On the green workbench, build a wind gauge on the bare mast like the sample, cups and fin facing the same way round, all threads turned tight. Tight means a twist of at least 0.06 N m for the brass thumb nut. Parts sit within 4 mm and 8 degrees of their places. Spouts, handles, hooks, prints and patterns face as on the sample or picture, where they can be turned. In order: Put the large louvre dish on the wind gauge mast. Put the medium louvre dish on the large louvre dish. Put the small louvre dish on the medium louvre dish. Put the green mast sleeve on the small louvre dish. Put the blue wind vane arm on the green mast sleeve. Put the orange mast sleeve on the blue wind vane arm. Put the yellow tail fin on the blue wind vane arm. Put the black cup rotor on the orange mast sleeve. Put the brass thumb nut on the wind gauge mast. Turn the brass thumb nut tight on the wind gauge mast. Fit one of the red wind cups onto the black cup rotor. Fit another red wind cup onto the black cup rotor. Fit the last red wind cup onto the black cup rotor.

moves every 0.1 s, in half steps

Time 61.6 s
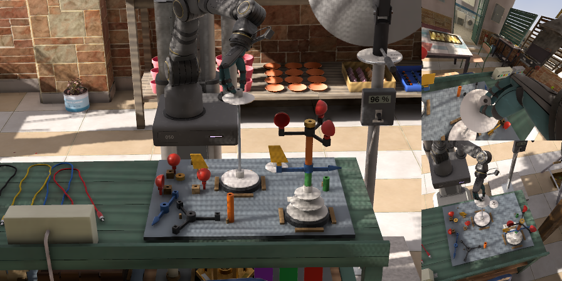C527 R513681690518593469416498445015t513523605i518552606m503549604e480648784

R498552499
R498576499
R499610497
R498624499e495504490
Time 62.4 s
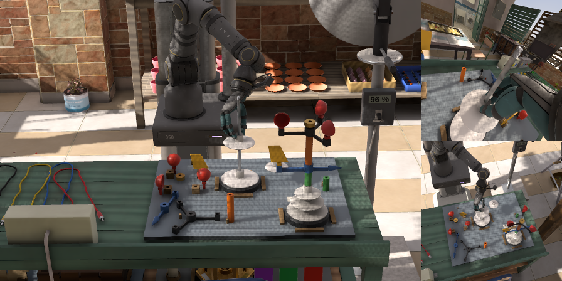C527 R513717690518593469416498446015t513523605i518553606m503549604e480650781

R498632499
R497616501
R497584501
R497550501
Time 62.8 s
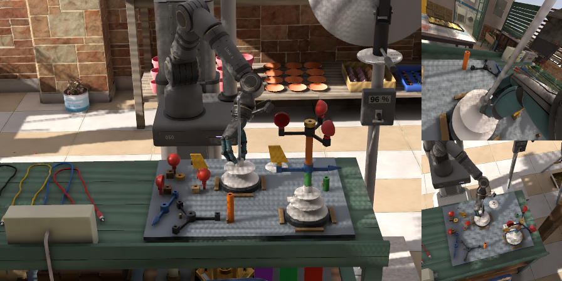C527 R513734690518593469416498445015t513523605i518553606m503549604e483653775

R498522499
hold
hold
hold
Rt501507499i499494499
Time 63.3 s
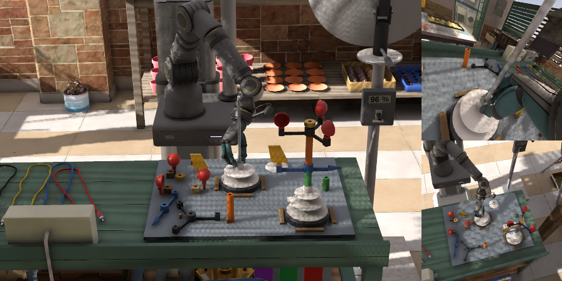C527 R513736690518593469416499445015t513523605i518553606m503549604e484654774

R498498499t499500500i500499500
Rt500499500i500501500m500501500
Rt500498500i500501500m500502500
Rt500498499i500502499m500503500
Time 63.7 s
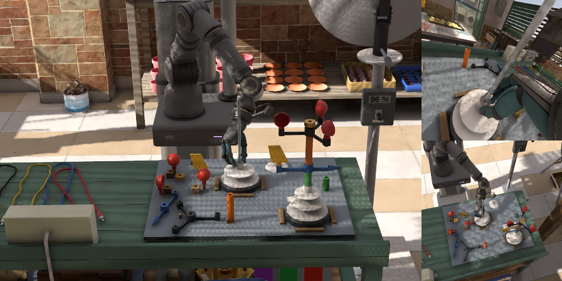C527 R513736690518593469416499445018t513521605i518555607m503550604e484654774

Rt500497499i500503499m500504500
Rt500493500i500509499m500510501
Rt500489500i500513499m500515501
Rt500492500m500513501
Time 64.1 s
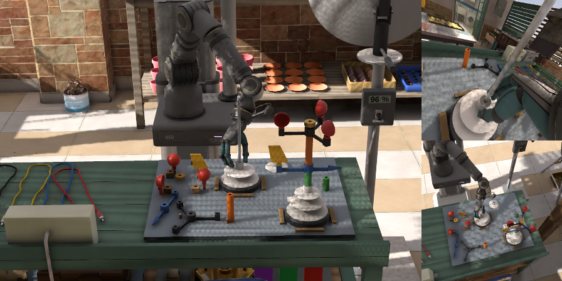C527 R513736690518593469416498445037t513513605i518565605m503562605e484654774

R494492506m500508500
R488480519i500501500
R485472533500498500500
R487470546498494499500
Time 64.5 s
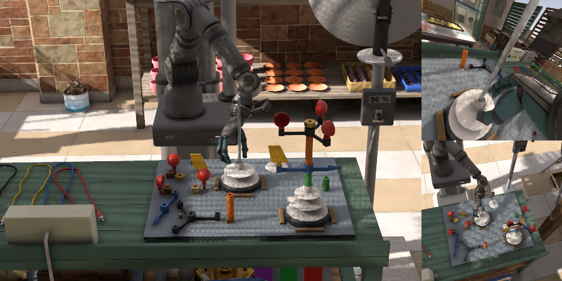C527 R512733693519593469416498445044t513511604i518568605m503567605e483652777

R500476565496484499500
R517482585493474496500
R536492591489462494500
R554502589488454490500
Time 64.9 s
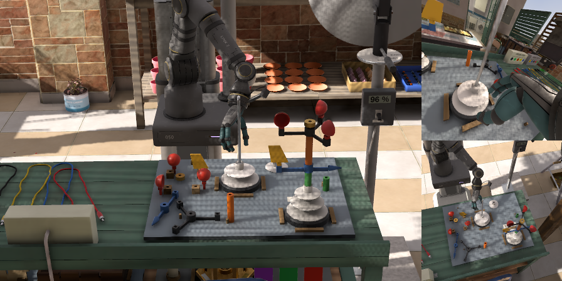C527 R515730706525591468426497433044t513511604i518567605m503567605e480647789

R571520573491448489500
R586534559494446486500
R586546538498454487500
R579550521499464489500
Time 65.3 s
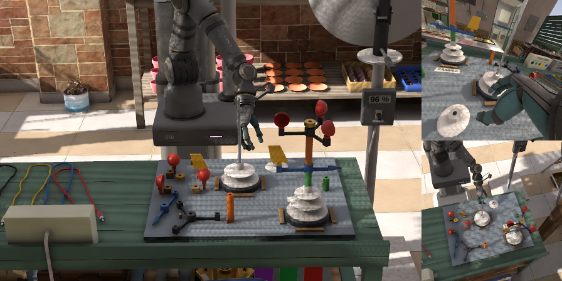C527 R529735715540588474447499415044t513511604i518567605m503567605e479645794

R561544507501476492500
R542534499500484494500
R524522497
hold
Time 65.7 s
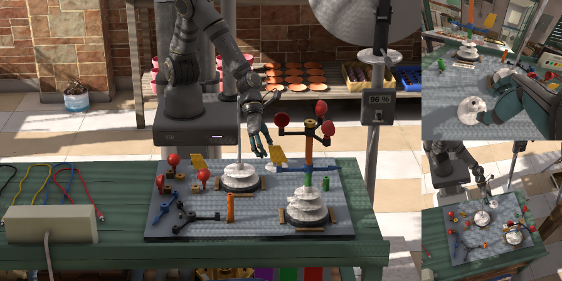C527 R536741716545587477455500411044t513511604i518567605m503567605e482647788

hold
R499500497
hold
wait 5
R511514493t500506500i500495500m500495500
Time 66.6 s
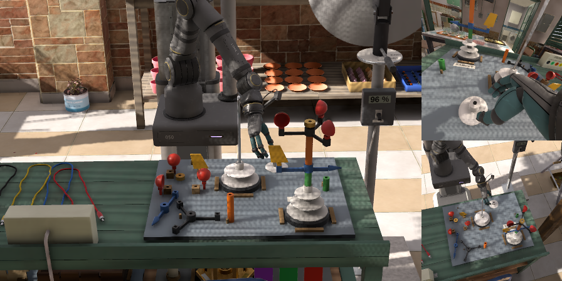C527 R536741715545586477455500411044t513511604i518567605m503567605e483647788

R523526486
R530534484i500495500m500495500
R528530484499500502500t500504500i500495500m500495500
R520522490t500504500i500495500m500495500
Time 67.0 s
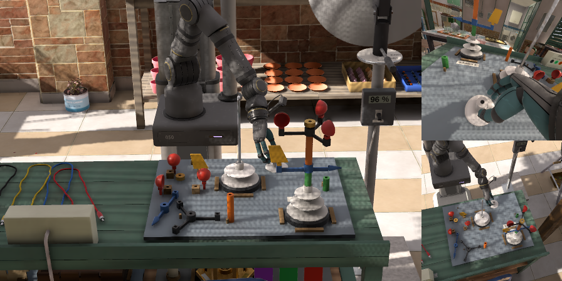C527 R541746713545587477455500411032t513516604i518561605m503561605e486650782

R513516492t500504500i500495500m500495500
Rt500504500i500495500m500495500
Rt500504500i500495500m500495500
Rt499504500i500495500m500495500
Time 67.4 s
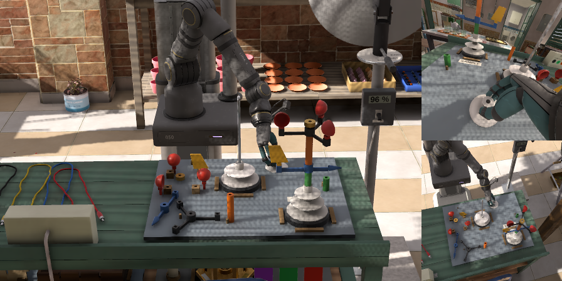C527 R543748713544587477455499411022t513521605i518555605m503555605e487652779

Rt499505500i500495500m500495500
Rt500501500i500499500m500499500
Rt500505499i500498499m500499499
R498496499t501510497i499495498m500498498
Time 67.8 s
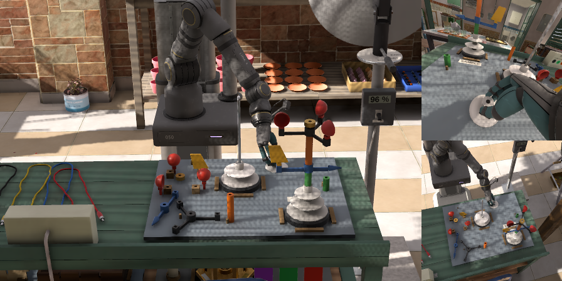C527 R543748713544587477455499411019t513522605i518553606m503553606e487652779

R498486499t501512497i499493498
R498472499m500496499
R498458499t500507498i500495498
R496438499501502498500
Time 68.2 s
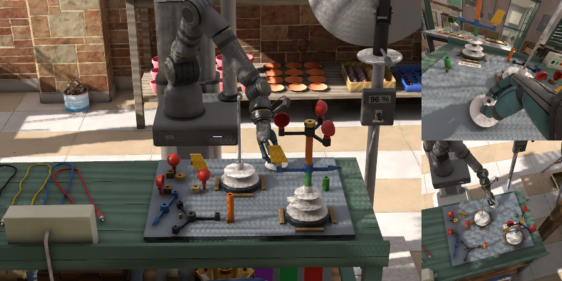C527 R542745712544587477455499411017t513523604i518553605m503553605e486651781

R496418499503506499500i500495499
R494398500502510501500
R492382499502514501500
R488370498502516501500
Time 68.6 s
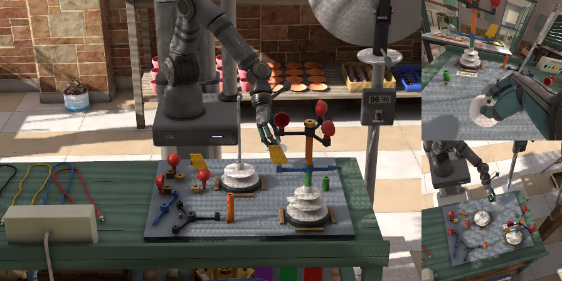C527 R542730712543587476451500413017t513523604i518552605m503553605e482647789

R487364496502520501500
R483362495502524501500
R482362492504528501500
R477364486504530501500
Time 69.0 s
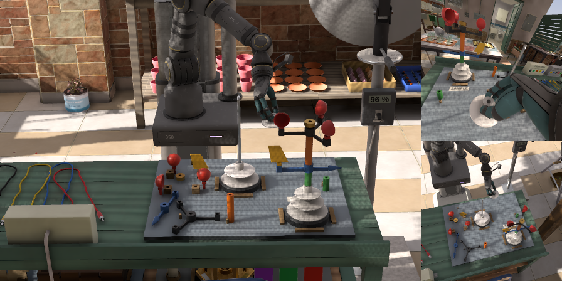C527 R539708711539587471440500420017t513523604i518552605m503553605e479645797

R471366480503532503500t501509498i500495498
R462370473503532503500t501510498i500494498
R453376464503530505500t501511497m501496498
R442390452503528505500i499494498
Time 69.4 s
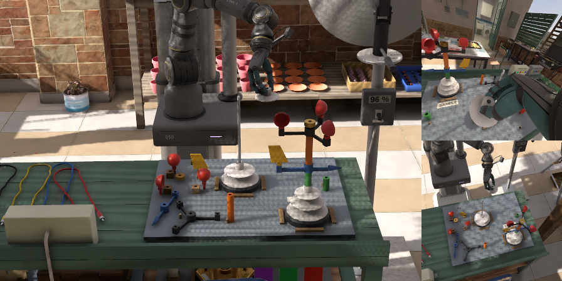C527 R534686707532589466427501432017t513523604i518552605m503553605e479645796

R433408441503524505500
R425436432503520503500m500495498
R421464426503516503500
R424492429501514503500
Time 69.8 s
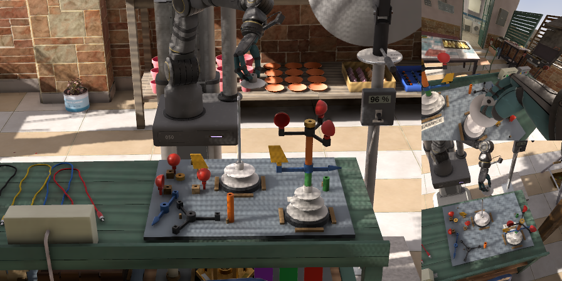C527 R523674697526590465419500441017t513523604i518552605m504553605e480646790

R437512440501510503500
R455520456t501507499i500495499m500496499
R474518475500504500500
R487514487
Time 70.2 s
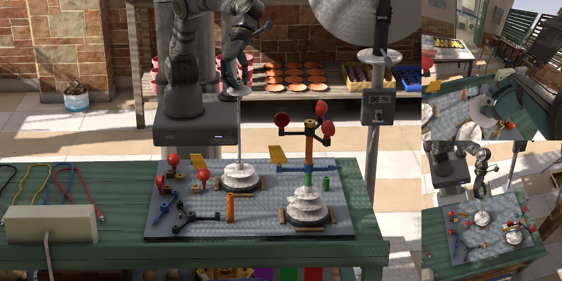C527 R515676689524590464417500445017t513523605i518552605m503553605e480648786

Rm500497499
hold
hold
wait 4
R498502499496500499500
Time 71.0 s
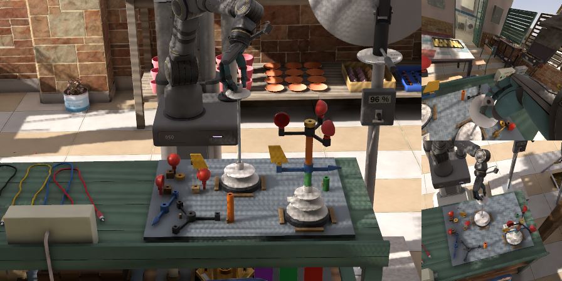C527 R514677688523590464416500445017t513523605i518552605m503553605e480648786

R498506499492500498500
R496508499
R496510501
R496512499
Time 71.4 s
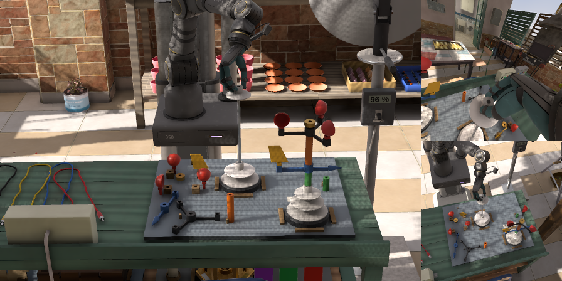C527 R514678688524589461416499445017t513523605i518552605m503553605e479647787

R498516499
R498522499
R498530499
R498546499
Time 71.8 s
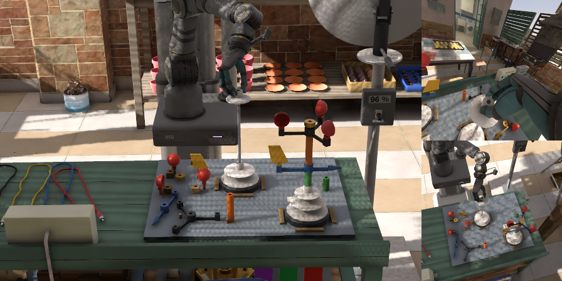C527 R514682688524589461416499445017t513523605i518552605m503553605e479647788

R498568499
R498592499
R498610499
R498620499
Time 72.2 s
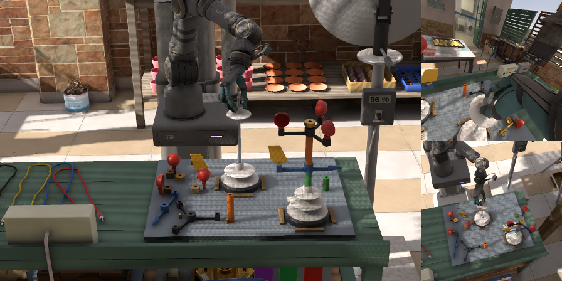C527 R514695688524589461416499445017t513523605i518552605m503553605e479647787

R498624499
R498626499e503512470
R498624499
R498616499
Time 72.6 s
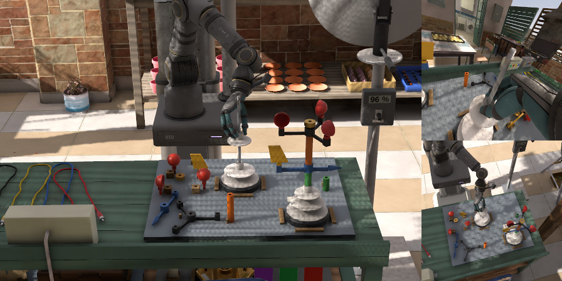C527 R514715688524589461416499445017t513522605i518552605m503553605e480649783

R497602501
R497574501
R497546501
hold
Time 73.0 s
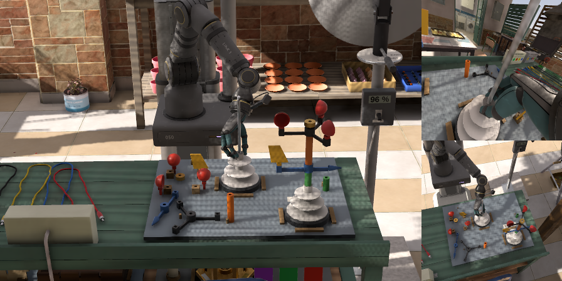C527 R514729688524589461416499445017t513522605i518552605m503553605e482651778

hold
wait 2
Rt501506498i500497499m500498499
R499498497t500502500i500499500m500499500
Rt500499500i500501500m500501500
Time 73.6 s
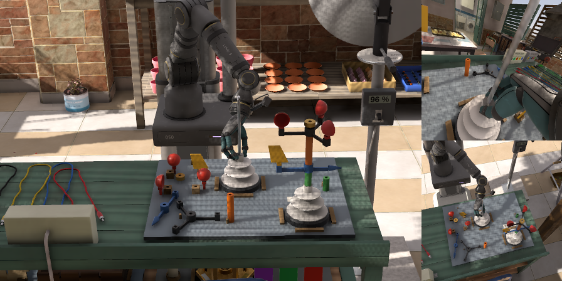C527 R514730688524589461416499445018t513522605i518552606m503553605e482651778

Rt500499500i500501500
R498498499t500498500i500502500m500502500
Rt500498500i500503500m500503500
Rt500495500i500507500m500507500
Rt500491500i500512500m500511500
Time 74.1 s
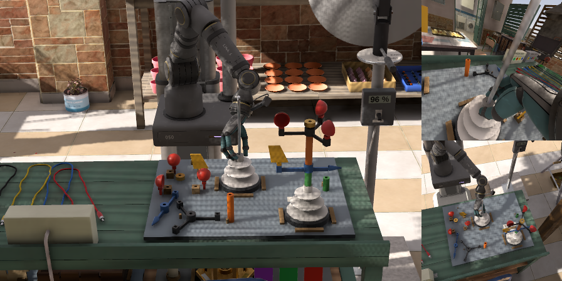C527 R514730688524589461416499445025t513519605i518556606m503557605e482651778

Ri500511500m500511500
hold
R494494504t500501500i499500500m501500500
R488486517i500498500
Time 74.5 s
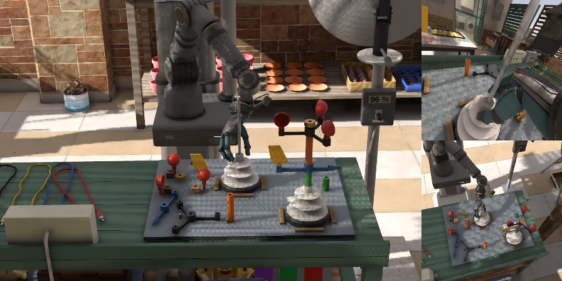C527 R514730688524589461416499445042t513512605i518566606m503567605e482651778

R485472535m500498500
R489456555499498497500
R501444570
R520438576501496498500
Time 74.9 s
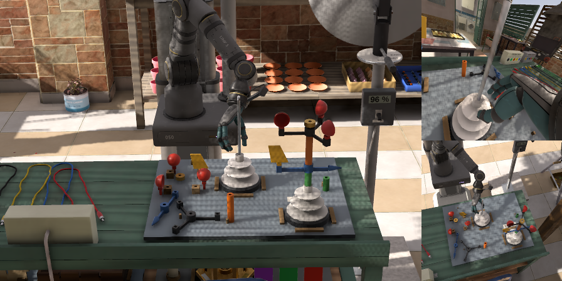C527 R513724696525588461417499445038t513514605i518565606m503565605e479647787

R539446567
R559462546500496500500
R575484516501494498500
R593506484501490498500
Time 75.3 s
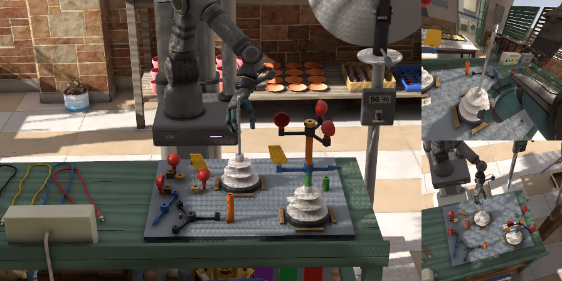C527 R521717705527588461418499443038t513514605i518565606m503565605e479646793

R604526458501484496500
R607544440499478496500
R607554429498470493500
R602560424496462492500
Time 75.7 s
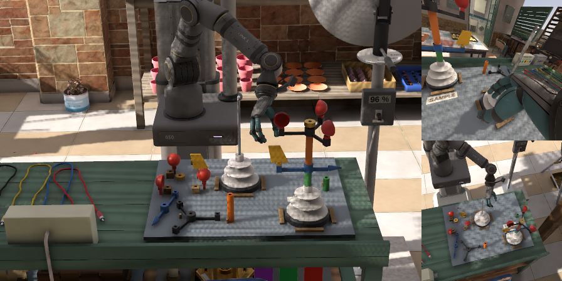C527 R538722697532588465424501435038t513514605i518564606m503565605e486652780

R603564422496456492500
R604566424496452494500
R601564434493454496500
R594560448493462496500
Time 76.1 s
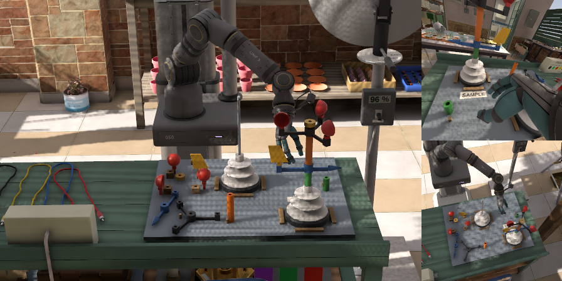C527 R556733685542586472443502418038t513514605i518564606m503565605e493662767

R579550462495472496500e534564454
R556538476497482497500e525550468
R535524484496488499500e515534480
R517512493
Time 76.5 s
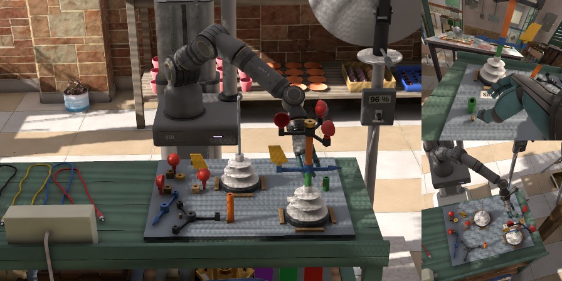C527 R567740681547585476454501411038t513514605i518564606m503565605e498671761

hold
hold
hold
hold
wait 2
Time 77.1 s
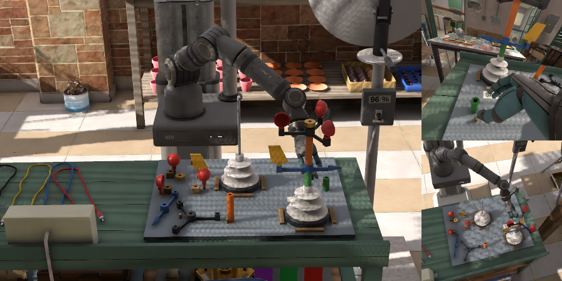C527 R568740680547585476455500411038t513514605i518564606m503565605e499672761

R511512493501500498500t500505500i500494500m500495500
R523526488
R528534484t500506500i500494500m500494500
R526530485t500506500i500493500m500494500
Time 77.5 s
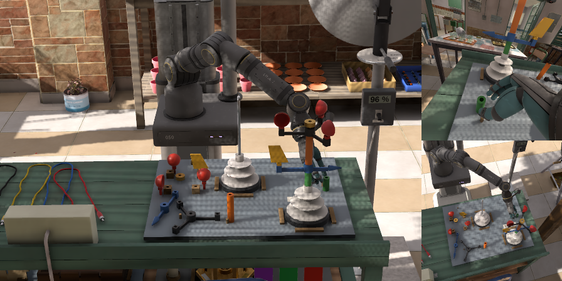C527 R572744679547585476455500411027t513519605i518558606m503559605e501676760

R518520489t500505500i500493500m500494500
R513514494501502498500t499506500i500493500m500494500
Rt499505500i500493500m500494500
Rt500506500i500493500m500494500
